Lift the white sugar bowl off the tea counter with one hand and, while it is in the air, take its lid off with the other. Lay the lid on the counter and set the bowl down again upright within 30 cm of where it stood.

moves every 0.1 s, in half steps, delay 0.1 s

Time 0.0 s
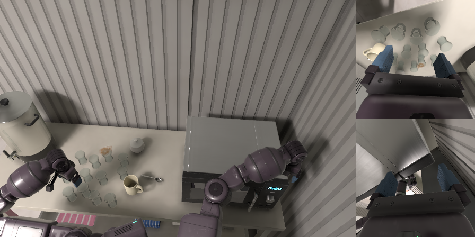C549 R620759392500600500589500454094e544744363 L374781397500600501412500547094e314758339

hold
R502498501
R506492502500496494500
R513480505499490485500
R521464508498484476500
R531448509497478467500
R540432513495472457500
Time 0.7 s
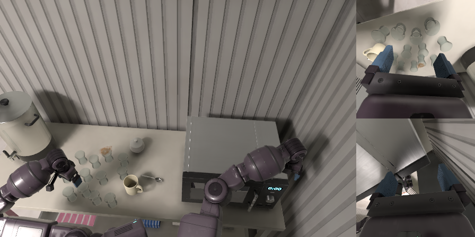C549 R622755393509600499591491459094e544743363 L374781397500600501412500547094e314758339

R542412518492466448500
R542392524487460439500
R539374527479456432500
R533358532472454426500
R523346536465456423500
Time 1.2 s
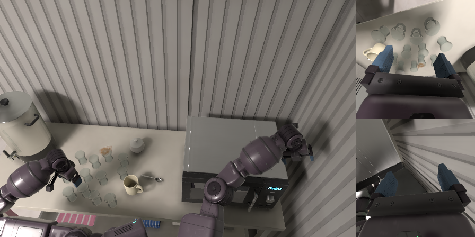C549 R632731398553585500584447491094e544738362 L374781397500600501412500547094e314758339

R504364546465464429500e499494497
R484398558466472436500e498514506
R473432573468478443500e496524511
R461442581467478445500e493524512
R454450583466478449500e495522509
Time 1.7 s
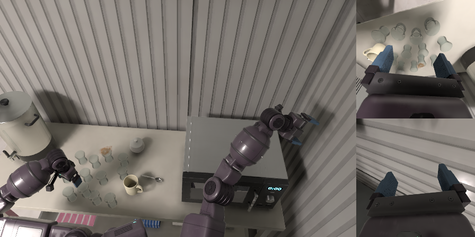C549 R632701411591541503538414533094e543737361 L374781397500600501412500547094e314758339

R448460587463480450500e495520507
R447476589463480452500e495522509
R446490591464480454500e494526511
R446498587464482459500e493522508
R447508578465484461500e494524511
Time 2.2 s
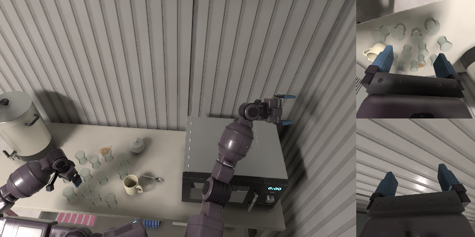C549 R620692433599502514493423563094e542742363 L374781397500600501412500547094e314758339

R451514573468486466500e495522507
R458520565471488470500e496518505
R466522556473490475500e498516506
R472520547478490479500e497514503
R478520536483492483500
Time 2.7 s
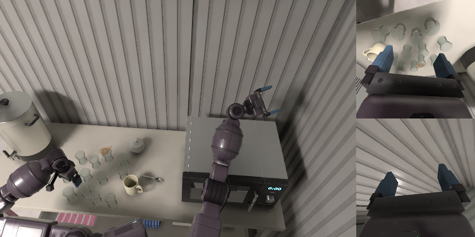C549 R608696451594479528466449579094e541746365 L374781397500600501412500547094e314758339

R483516528488494487500
R489512517492498493500
hold
R500500500498500499500
hold
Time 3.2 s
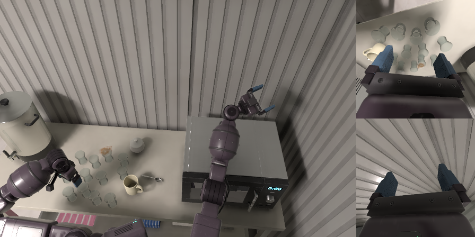C549 R604700457590474534458461582094e540747366 L374781397500600501412500547094e314758339

hold
hold
R497496501
R495490502498498495500
R491482507493494489500
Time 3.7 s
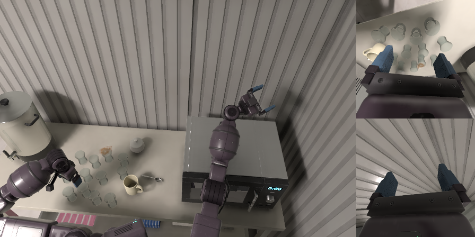C549 R604700457590474534458462582094e540748366 L374781397500600501412500547094e314758339

R485476516489490483500
R475464521488488476500
R466452521484486468500e510496497
R456450526479484460500e514500497
R448448532475482454500e512496496
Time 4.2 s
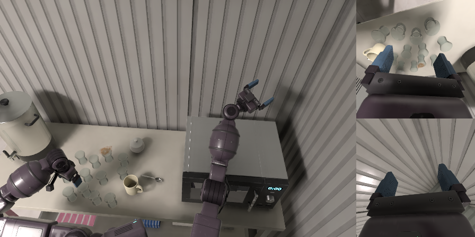C549 R599692461582463544446477581094e541748365 L374781397500600501412500547094e314758339

R432448539473480447500e508496497
R418448537471480440500e510498497
R408458540470480433500e510498497
R397470540469480429500e510498495
R387482539469480424500e512498496
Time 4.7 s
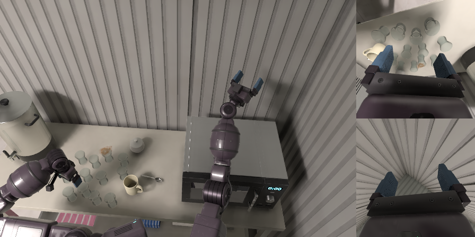C549 R581680470549444567434526571094e543747364 L374781397500600501412500547094e314758339

R380500536470480420500e512500496
R379518531473478419500
R382536528473478417500
R385552521475476418500e515500495
R392568515478476421500e517498494
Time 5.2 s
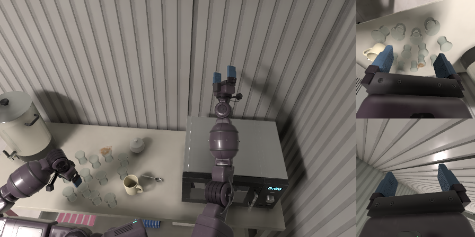C549 R552681479497448585462580547094e545746364 L374781397500600501412500547094e314758339

R405578507481476425500e518498492
R416584501482474429500e513500494
R429586497483474436500e512500496
R443586493485474443500e510502497
R455578489489476451500e510500497
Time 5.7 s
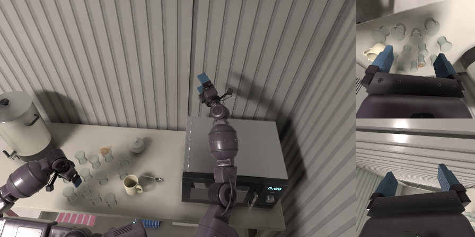C549 R528700481454479586512595529094e549746362 L374781397500600501412500547094e314758339

R465568485490480460500e508498495
R473558486491482467500e506498496
R483548489494486476500e505500498
R489536494496490483500e503502499
R495518496497494490500
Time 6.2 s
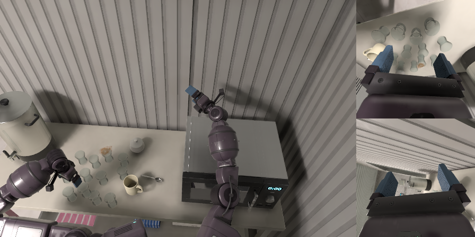C549 R519717478437505577538589526094e551747361 L374781397500600501412500547094e314758339

hold
hold
hold
hold
hold
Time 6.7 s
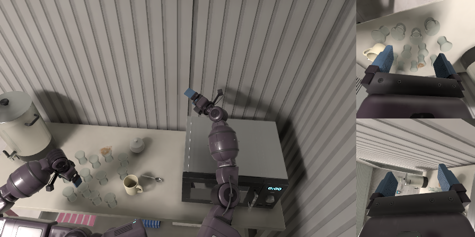C549 R519719477435508575541587526094e551747361 L374781397500600501412500547094e314758339

L499500502
L500502504501500498500
L503504510503502497500
L503506514504502495500
L506508519507502494500e500514506
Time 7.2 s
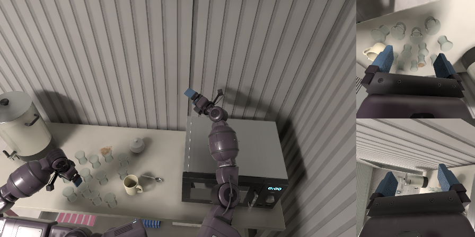C549 R519719477435508576541587526094e551747361 L374782398501600502412500547094e314758339

L506510524507504492500e501518509
L506510530509506493500e500518511
L506512534510506491500e500516511
L509514538512506490500e500518513
L510516542513506488500e501522515
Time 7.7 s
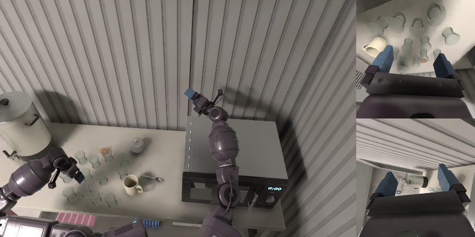C549 R519719477435508576541587526094e552747361 L376784405508599508414502550094e314762342

L511516549515508489500e501522515
L512516554517508489500e502524518
L513518556519508488500e504524518
L513518561521510489500e503528520
L515518563523510490500e504530523
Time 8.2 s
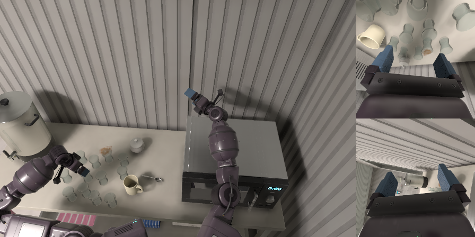C549 R519719477435508576541587526094e551747361 L379788417518596520418504557094e314768346

L517518568525512490500e504530523
L517520573525512490500e508530529
L517520573527514491500e508532529
L520518576531514492500e511530532
L522516579532514495500e513530535
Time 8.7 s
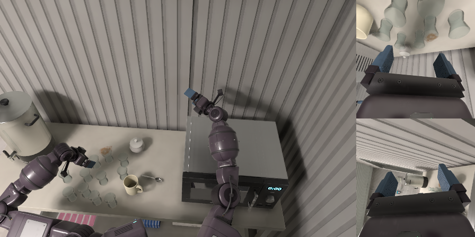C549 R519719477435508576541587526094e551747361 L383793435529588537424498565094e316775353

L524518579533514497500e513532535
L525516582535516498500e514528535
Re504504501 L526514578538518501500e516526536
R500500500 L530512580539518504500e518526537
L532510578540518507500e518524537
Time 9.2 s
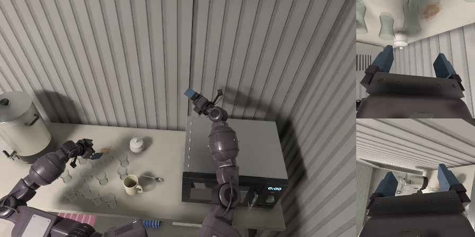C549 R519719477435508576542587526094e552747362 L389798455537574556434479572094e319782362

L533508577542520507500e521520540
L536508574543520510500e523520541
L541506573544520512500e523518541
L542502569546522515500e526514544
L543498563547522518500
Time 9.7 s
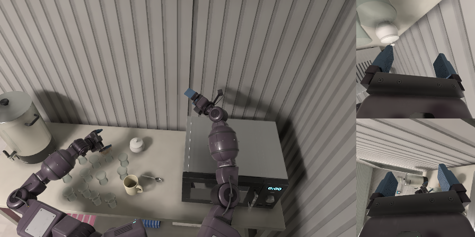C549 R519720477435508576541587526094e551747362 L398800475544553573450448569094e325787373

L545494557548522520500
L549494553549524523500
L550492549549524523500e529500541
L552492543550526525500e529494541
L551488536551526528500e528492538
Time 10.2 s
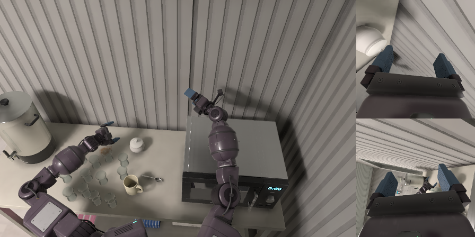C549 R519719477435508576541587526094e551747361 L410799490552530580475416548094e332788384

L553490529551526528500e530494539
L553490524551526528500e529490537
L551490517551528530500
L549488512551528530500
L548490508549528529500e529484532
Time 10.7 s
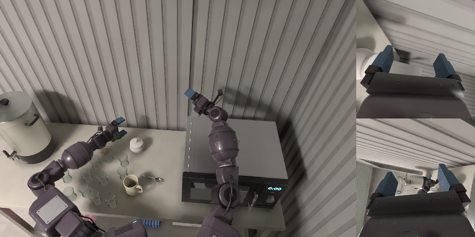C549 R519719477435508576541587526094e551747362 L423796497566509575506400507094e340786394

L546496502549528529500e527480530
L541494498548528531500
L537498493546530530500
L532500489546530530500e523476524
L528506489544530530500e522474521
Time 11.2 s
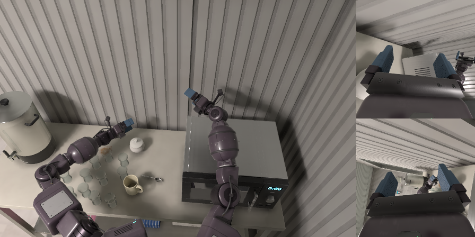C549 R519719477435508576541587526094e551747361 L435794497582500558527412461094e347781401

L522504487543528529500e519472518
L516504485541528526500e518474515
L511506483540530526500e518474515
L506512483535530526500e518476515
L502512484533528525500e515474512
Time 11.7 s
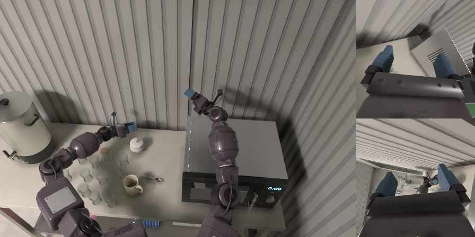C549 R519719477435508576541587526094e551747361 L440795494593504535531442425094e352775406

L496510483531526525500e512476509
L491510484529526524500e514474509
L487512484526526523500e511476506
L485512488525524520500e511478506
L482512487523524519500e509480505
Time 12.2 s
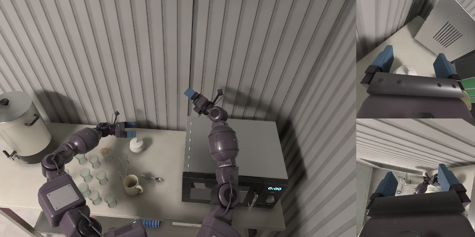C549 R519719477435508576541587526094e551747361 L439798489597518515520471406094e355768408

L481508489519522518500e511478506
L479508488517520517500e507480503
L480508490515520516500e507484503
L478508490513518516500e504488501
L480506490510516512500e504486501
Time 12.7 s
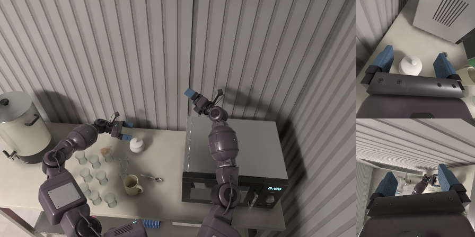C549 R519719477435508576541587526094e551747361 L434801486595532501505490401094e357763409

L481504493509514510500e506486502
L483502494509512510500e504488501
L485504494507510509500e504490501
L487504495504508506500
L490500498504506506500
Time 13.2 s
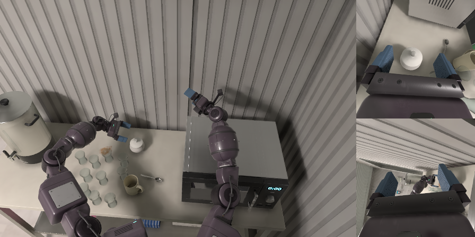C549 R519719477435508576541587526094e551747362 L429802484591541493493498400094e358760409

L491502496
L496502499501502503500
L498502499
hold
hold
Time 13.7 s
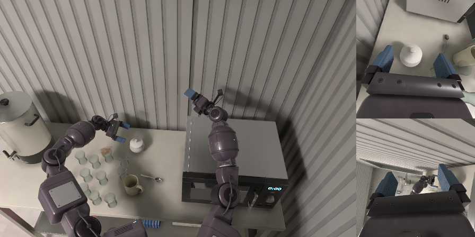C549 R519719477435508576541587526094e551747362 L427803484589544491490500400094e358760409

hold
L506518500
L513538500
L523560500
L530570501
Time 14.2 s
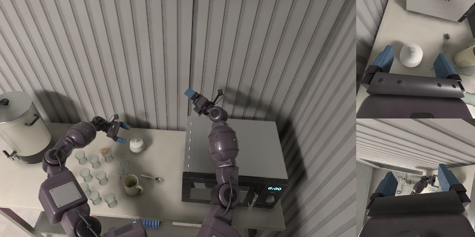C549 R519719477435508576541587526094e551747361 L429806484589544491490500400094e359761410

L537574499e526532521
L539568500e529530519
L539552498e526524516
L533538497
L527526497
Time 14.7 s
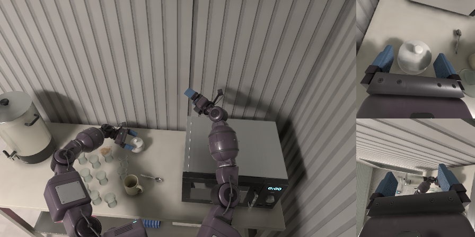C549 R519719477435508576541587526094e551747361 L437823484589544491490500400094e365769414

L522520498
L513510499
hold
L500500500
hold
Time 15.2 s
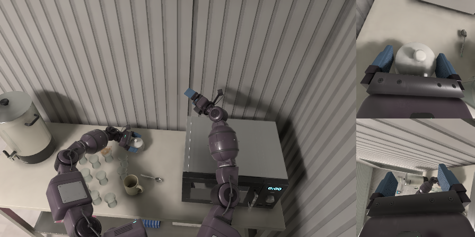C549 R519719477435508576541587526094e551747361 L442827483589544491490500400094e367772416

hold
hold
R489504494501498496460 L500498500500500500460
R480510486502494488460 L500498500500500500460
R467520479505490481460 L500500500500500500460
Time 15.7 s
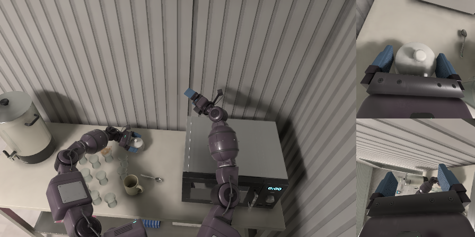C549 R518719477435509575542587526094e552747361 L442827483589544491490500400094e367772416

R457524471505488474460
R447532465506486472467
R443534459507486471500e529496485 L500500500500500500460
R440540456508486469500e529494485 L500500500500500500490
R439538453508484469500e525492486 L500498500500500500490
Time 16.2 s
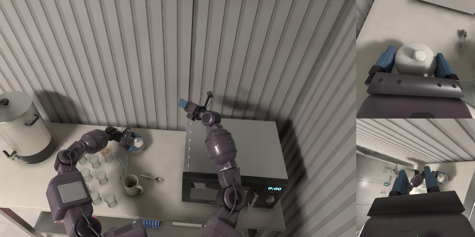C549 R507726469430520569556575536038e558748359 L442827483589544491490500400086e367772416

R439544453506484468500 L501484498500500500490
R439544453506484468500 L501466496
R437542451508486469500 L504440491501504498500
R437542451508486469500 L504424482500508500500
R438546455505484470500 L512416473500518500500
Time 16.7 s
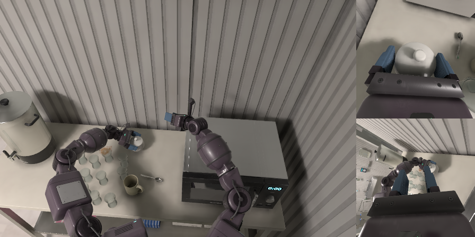C549 R491737457429535562569554548038e562746356 L442821483589544490489500401087e365769415

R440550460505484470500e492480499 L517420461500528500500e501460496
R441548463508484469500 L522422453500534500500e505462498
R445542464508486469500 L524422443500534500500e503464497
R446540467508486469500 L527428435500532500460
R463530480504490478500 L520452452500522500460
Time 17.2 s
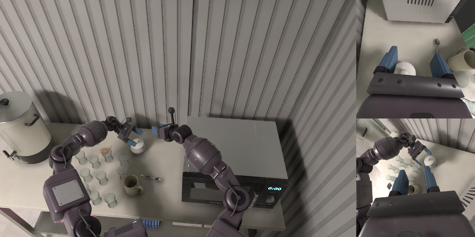C549 R476748447434550555574531560038e560741355 L447800472585544471467500405076e365759413

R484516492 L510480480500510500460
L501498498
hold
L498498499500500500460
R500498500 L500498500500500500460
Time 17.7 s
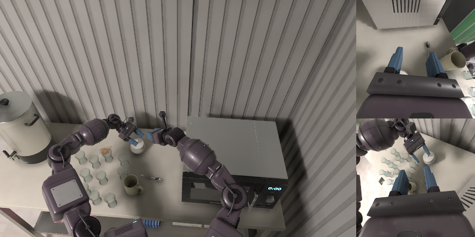C549 R471753444436556553573523564038e558739356 L449794466582544462458500409048e365756413

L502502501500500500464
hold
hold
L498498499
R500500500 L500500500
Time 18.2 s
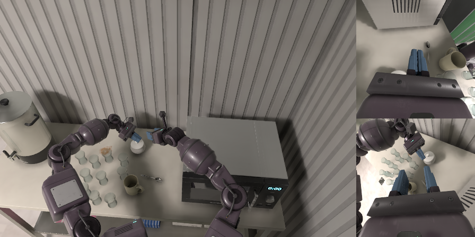C549 R471752444436556553573523564038e558740356 L450794466582544462458500409000e365756413

L496504505500498500540
L486506514500494500540
L469508525500486500540
L454512536500480500540
L444520545500476500540
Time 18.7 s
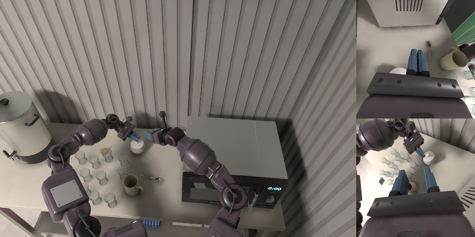C549 R471752445436556553573523564038e558740356 L447795469583544466462500407009e363757412

L440528552500476500540
L440534550500474500540
L444536547500476500540
L454532538500480500527
L468526529500486500500e500506500
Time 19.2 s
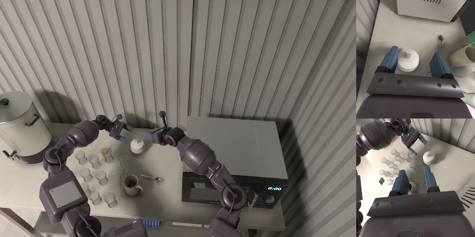C549 R471752444436556553573523564038e558740356 L432802481589544485483500402081e359760410

L480516518500490500500
hold
L497502501
hold
hold
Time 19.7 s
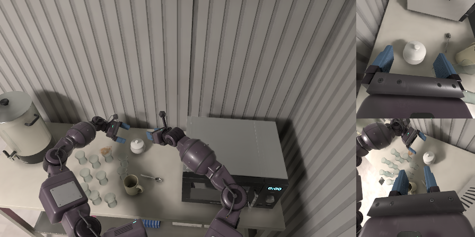C549 R471752444436556553573523564038e558739356 L427805485590544491490500400094e359761410

hold
L508514497
L515532493
L528554489
L536564490
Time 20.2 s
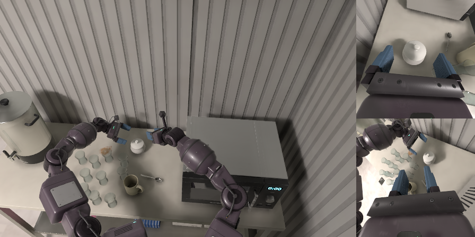C549 R471752444436556553573523564038e558739356 L429808484589544491490500401094e360762411

L545566489
L547560490
L544546491
L534534494
L527522497e517506511
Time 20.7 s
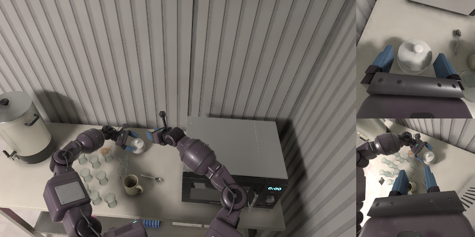C549 R471752444436556553573523564038e558740356 L439824482589544491490500401094e364770414

L520518497
L515510499
hold
hold
hold
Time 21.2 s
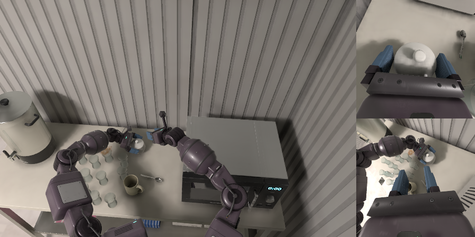C549 R471752445436556553573523564038e558740356 L444827481589544491490500401094e367771415

R500502500 L498500499500500500460
R498504499501498498500 L498500499500500500460
R494504500501498496500 L500500500500500500460
R492504499501498496500
R492504499500498494500
